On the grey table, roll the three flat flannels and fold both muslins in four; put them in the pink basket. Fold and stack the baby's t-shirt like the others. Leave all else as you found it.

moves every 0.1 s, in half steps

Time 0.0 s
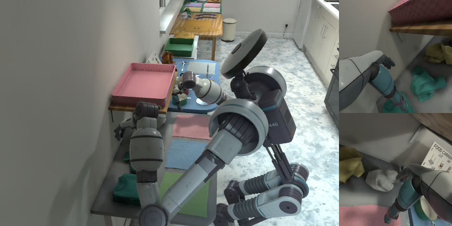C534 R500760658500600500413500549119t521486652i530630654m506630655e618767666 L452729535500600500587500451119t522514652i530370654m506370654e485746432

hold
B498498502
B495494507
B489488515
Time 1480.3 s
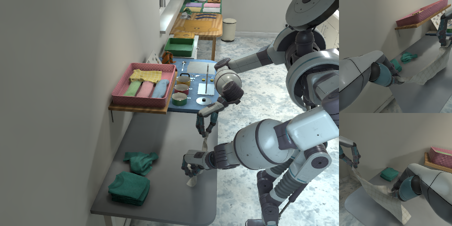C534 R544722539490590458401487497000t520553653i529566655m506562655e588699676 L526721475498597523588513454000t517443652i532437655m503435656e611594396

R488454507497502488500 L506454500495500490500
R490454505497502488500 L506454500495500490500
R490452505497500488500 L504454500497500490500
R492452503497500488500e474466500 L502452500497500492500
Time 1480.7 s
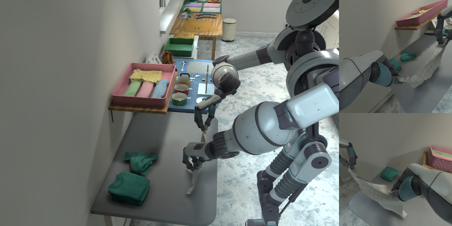C534 R542712540497590457400496498000t520553653i529566656m506562655e584694676 L528712474504598520588506453000t517443652i532437655m503435656e610580403

R490452503497502488500 L504454500497500492500e510450525
R492452503499502488500 L504452502495500490500e512452525
R490450505499502488500 L504452502495500490500e516458523
R492456505497502488500 L504454500495500490500
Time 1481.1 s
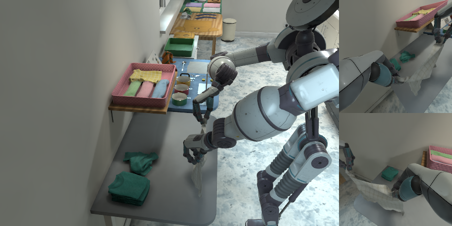C534 R541703541504589455400504499000t520553653i529566656m506562655e579687676 L529703474510598517588499453000t517443652i532437655m503435656e613571408

R490452505497502490500 L502452500497500490500
R492452505497500490500 L502450500497500492500e525474508
R492454505497500488500 L504454500495500492500e524482504
R492456503497502488500 L504456500495500492500e522482506
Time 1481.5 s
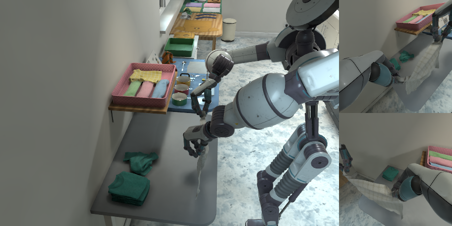C534 R539693541510588453401511500000t520554653i529566656m506562655e576682676 L530693474515598514588493453000t517443652i532437655m503435657e618565410

R496474500 L502474500e511488507
R496488500 L500488500500500496500e504494504
hold
R500500500
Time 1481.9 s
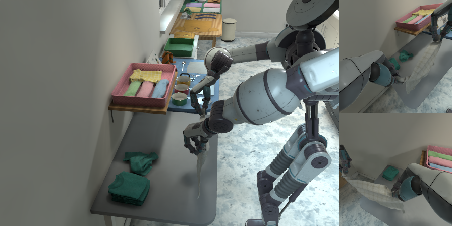C534 R539691542512587453401513500000t520554653i529566656m506562655e574680675 L530690474518597514588491453000t517443652i532437655m503435657e619563411

hold
hold
hold
R502500502
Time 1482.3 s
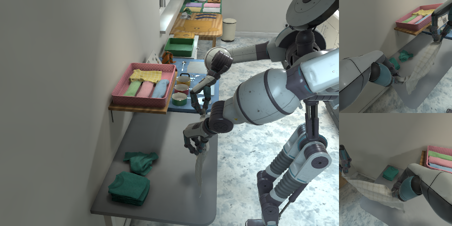C534 R539691542511587453401513500000t520554653i529566656m506562655e574680675 L530690474517597514588491453000t517443652i532437655m503435657e619563411

hold
R500500500
hold
hold
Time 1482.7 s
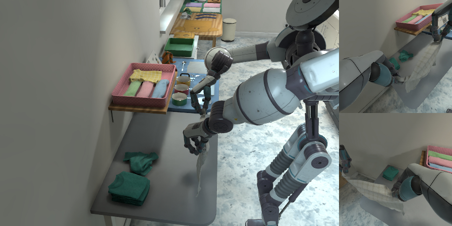C534 R539691542511587453401513500000t520554653i529566656m506562655e574680675 L530690474517597514588491453000t517443652i532437655m503435657e619563411

hold
hold
hold
hold
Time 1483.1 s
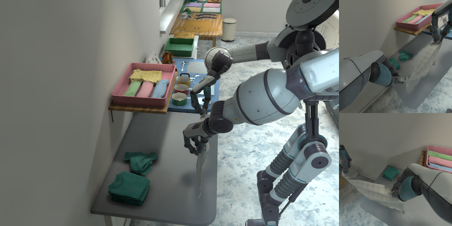C534 R539691542511587453401513500000t520554653i529566656m506562655e574680675 L530690474518597514588491453000t517443652i532437655m503435657e619563411

hold
hold
hold
hold
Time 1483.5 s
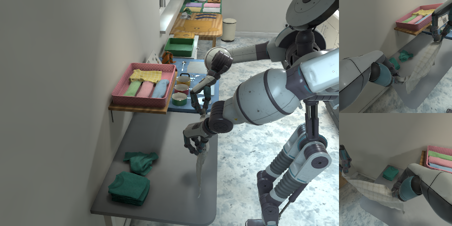C534 R539691542511587453401513500000t520554653i529566656m506562655e574680675 L530690474518597514588491453000t517443652i532437655m503435657e619563411

hold
hold
hold
hold
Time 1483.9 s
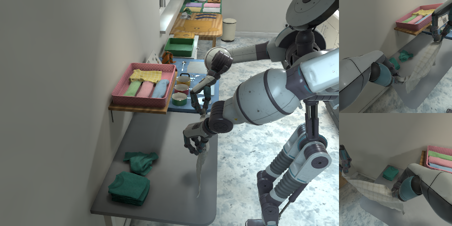C534 R539691542511587453401513500000t520554653i529566656m506562655e574680675 L530690474517597514588491453000t517443652i532437655m503435657e619563411

hold
hold
hold
hold
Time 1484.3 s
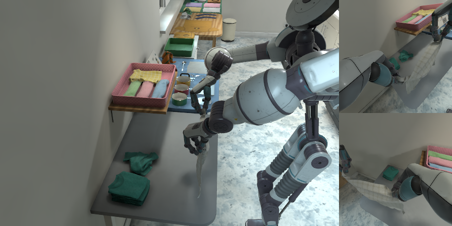C534 R539691542511587453401513500000t520554653i529566656m506562655e574680675 L530690474517597514588491453000t517443652i532437655m503435657e619563411

hold
R510502497501500492500 L510512499498502498500
R520504495503498486500 L520524497498502494500
R524504492503498482500 L526532496495502492500
R523504490503500482500 L524532496495502492500
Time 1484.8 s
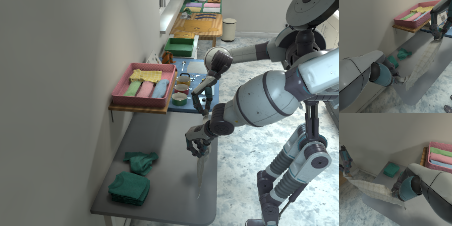C534 R543691541519587454402521500000t520554653i529566656m506562655e573680674 L533694474521597512587487453000t517443652i532437655m503435657e618563412

R524504492503500482500 L526530498495502492500
R526506492503500482500 L526530498495502492500
R526508492503498482500 L528528496495502492500
R528510492503498484500 L530530496495502492500
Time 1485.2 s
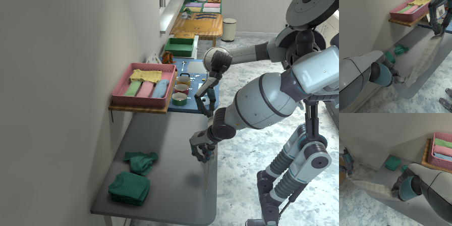C534 R548693539529585456406533500000t520554653i529567656m506562655e571680670 L539700473526596509586481452000t517443652i532437655m503435657e614562414

R530512494503498486500 L532530498498502494500e486498507
R534514494503498486500 L534528498500502494500e492502503
R536518494503498486500 L536528496500502496500e496504498
R538520493503498488500 L536526496500502496500e498506496
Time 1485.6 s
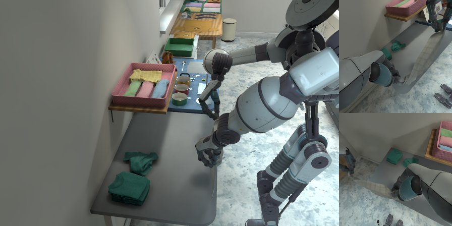C534 R555696538538582458409542500000t520554653i529567656m506562655e571683668 L546706472529595507584478451000t517443652i532437655m503435657e612563414

R540520493503498488500 L538526497500502496500e498504496
R540522495503498488500 L540528497500502496500e496506498
R538522495505498488500 L538528497500502496500e496506498
R536524496505498488500 L536528498500502496500e494506496
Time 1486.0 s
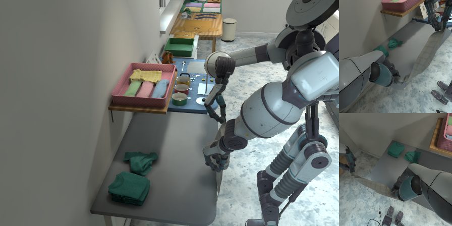C534 R564700537545580460413549500000t520554653i529567656m506562655e571685667 L554712472532595507583476450000t517443652i532437655m503435657e612564413

R532526494503498488500 L532530496500502496500e490508497
R528528494503498490500 L528532496e486512497
R524536496502498496500 L526538498502500500500e489522489
R518536499502500504500e510514505 L520540499504500506500e498530478
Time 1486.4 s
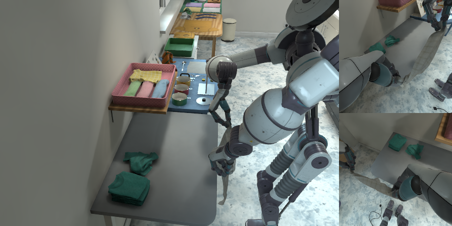C534 R570705536551578462416555500000t520554653i529567656m506562655e572689665 L560718471533594507582475449000t517443652i532437655m503435657e610567412

R514542499501500508500e517514509 L516544497507500510500e500540470
R510544499501500510500 L512544495507500512500e500544470
R506548500501500510500 L510548495507500510500
R502548500501500510500 L508548497507500510500
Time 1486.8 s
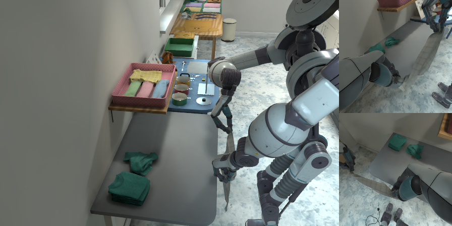C534 R572715536546581463413549500000t520554653i529567656m506562655e575693667 L562728470527596512584483448000t517443652i532437655m503435656e609576406

R496544500499500510500 L502544500507500512500e504554468
R494542502499500510500 L500542500507500512500
R490538503499502514500 L496538500507500512500
R486536503501502518500 L490536499507500512500
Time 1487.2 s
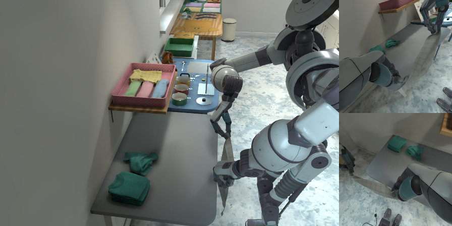C534 R570723536539584462409542500000t520554653i529567656m506562655e579697669 L562736471519597517585492447000t517443652i532437655m503435656e611587399

R480532503501500520500 L484532499507498514500
R476532504499500520500 L482528501507498514500
R472530506499500520500 L480528501507498514500
R472528506499500520500e515504513 L478528502507498514500
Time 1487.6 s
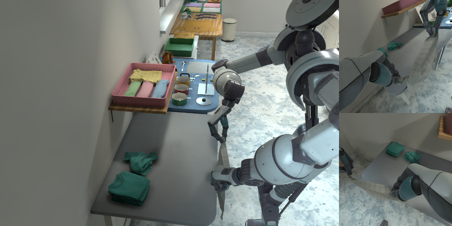C534 R565730537528589463404530500000t520554653i529567656m506562655e583699671 L558743471510597522586503448000t517443652i532437655m503435656e616600392

R472526506499500520500e513502513 L478526502507498514500
R472528506499502520500 L478526500507498514500
R470530506499502520500 L478526502509498513500
R468530506500500522500 L474526502509498513500
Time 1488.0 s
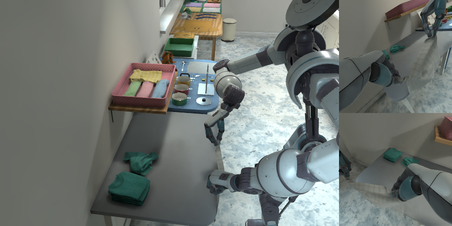C534 R559736538515592463401516500000t520554653i529566656m506562655e586700673 L553748472501596527585513450000t517443652i532437655m503435656e623614387

R466528506501500520500 L472524504507498512500
R464530506501500518500 L472524504503496510500
R460528507501500516500e511502509 L468522504503496510500
R461530509501498516500e511500509 L466522502503498510500
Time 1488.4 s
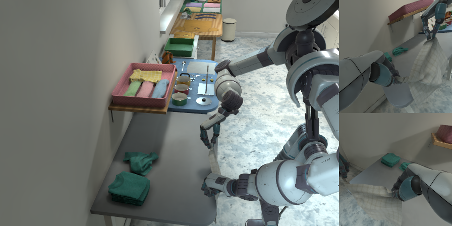C534 R551742539504593463400504499000t520554653i529566656m506562655e589702674 L547753473494595530585521452000t517443652i532437655m503435656e624625385

R459528509501498518500e511502509 L464520504503498512500
R460530507501498518500e513510507 L468522502503498510500
R460528507501500518500e512510505 L468520504503498510500
R458528507499500518500e512510503 L464520502503498510500
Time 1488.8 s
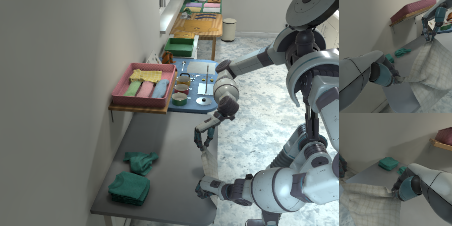C534 R542748541493593465400492498000t520553653i529566656m506562655e590703676 L539757474487594532584528453000t517443652i532437655m503435656e624635385

R458528507499498518500 L464520504505498510500
R459530509501498516500 L466522502505498510500
R458526507501498516500 L466518504503498512500
R458528507501500516500 L466520504503496510500
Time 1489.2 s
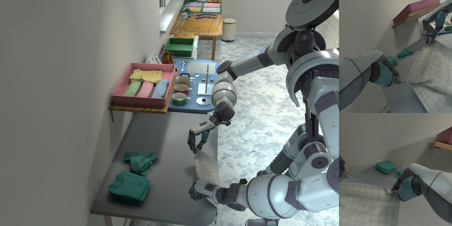C534 R533753542483592465402480497000t520553653i529566655m506562655e592705676 L532761475480592535582535455000t517443652i532437655m503435656e624644385

R460528507501500516500e508508497 L466520504503496510500
R460524507501500514500 L466518504503498508500
R458522507501498512500 L466516502501498508500
R458526507501498510500 L468518502500498506500
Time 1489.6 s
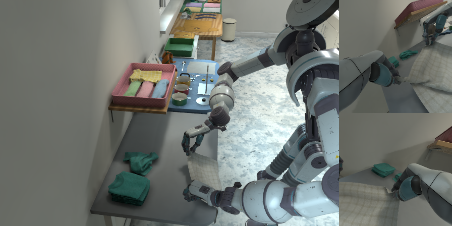C534 R524758543475590466404471496000t520553653i529566655m506562655e593706675 L525765476475590536581540457000t517443652i532437655m503435656e623653386

R458524507501500510500 L468518504503496508500
R460522505501500510500e500506494 L466516504503496508500
R460522505501500510500e498506494 L468518504501498508500
R458522507501498510500e500506494 L466516502501498508500
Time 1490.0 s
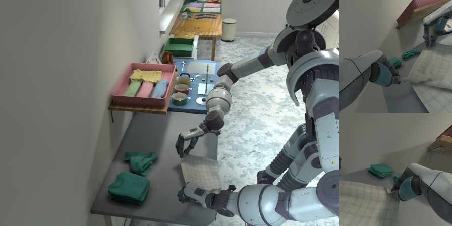C534 R516763544469589466406465495000t520553653i529566655m506562655e593707674 L518768477470588536580544459000t517443652i532437655m503435656e622662388

R460524507501498510500e501510492 L466518502502498506500
R460522507499500512500e501510490 L466516504502496506500
R460522507499500512500e501512488 L468518504501496508500
R462522507501500510500 L470516504501498508500
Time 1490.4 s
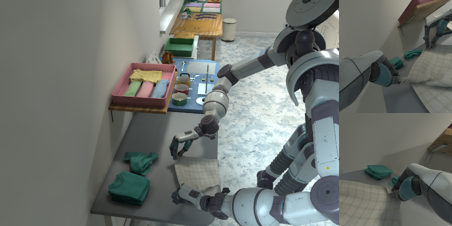C534 R507768546463586466409458494000t520553653i529566655m506562655e593709672 L511772478465586537579548461000t517443652i532437655m503435656e621670391

R474514504 L480508501
hold
R498498500500500502500
R502498500
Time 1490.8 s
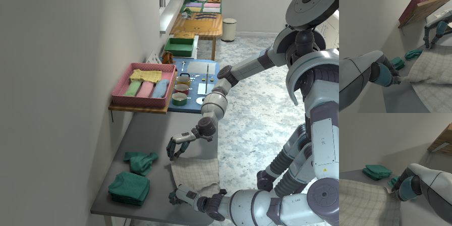C534 R504770546461586466410456494000t520553653i529566655m506562655e593710671 L508773478464586537578550462000t517443652i532437655m503435656e620672392

hold
hold
hold
hold
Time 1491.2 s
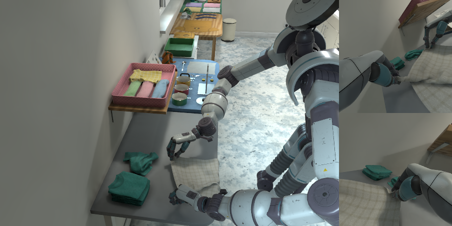C534 R504769546460585467411456494000t520553653i529566655m506562655e593710671 L508773478464586537578550462000t517443652i532437655m503435656e620672392

L500500500
hold
hold
hold
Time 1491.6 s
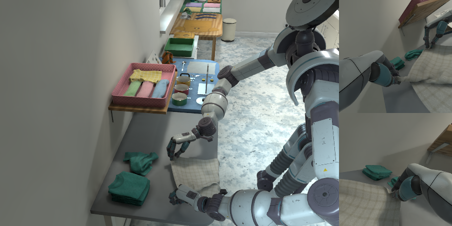C534 R504769546460585467411456494000t520553653i529566655m506562655e593710671 L508773478464586537578550462000t517443652i532437655m503435656e620672392

hold
R490506503 L488504501502500502500
R480514503 L476510504
R474520504502500502500 L470514506
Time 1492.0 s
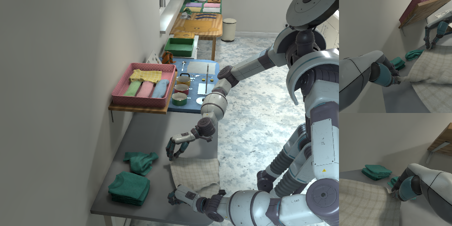C534 R502771546460585467411456494000t520553653i529566655m506562655e593711670 L506774478463585538577551462000t517443652i532437655m503435656e619674393

R474520504 L470512506500500502500
R476518504502502502500 L470510504
R476516504502502504500e493504488 L470510504
R478518504e493502488 L472512504500500502500
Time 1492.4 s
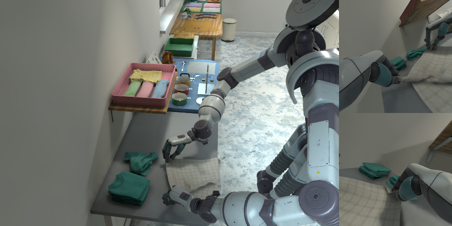C534 R497774547458585468411454494000t520553653i529566655m506562655e592712667 L500776480462585538577551462000t517443652i532437655m503435656e616679395

R476518504 L472512504
R474518506502502502500 L470510504502498504500
R476516504 L472512504
R486512503 L482508501500500502500
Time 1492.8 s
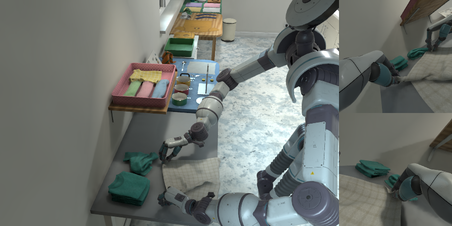C534 R492778548457585470412453494000t520553653i529566655m506562655e591713665 L494779480461584538576553463000t517443652i532437655m503435656e612683398

hold
hold
hold
hold
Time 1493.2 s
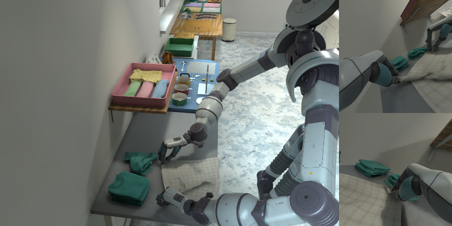C534 R491778548457585469412453494000t520553653i529566655m506562655e591713664 L493778480461584538576553463000t517443652i532437655m503435656e611683398

hold
hold
hold
hold
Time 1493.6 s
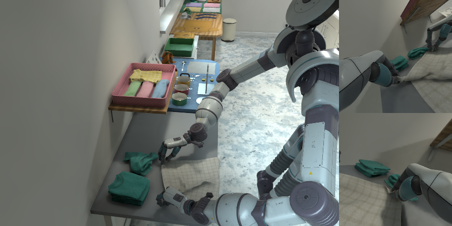C534 R491779548457585469412453494000t520553653i529566655m506562655e591713664 L493779480461584538576553463000t517443652i532437655m503435656e611683398

hold
hold
hold
hold
Rt505527488i500480491m501492495 Lt508475489i497516492m504512493
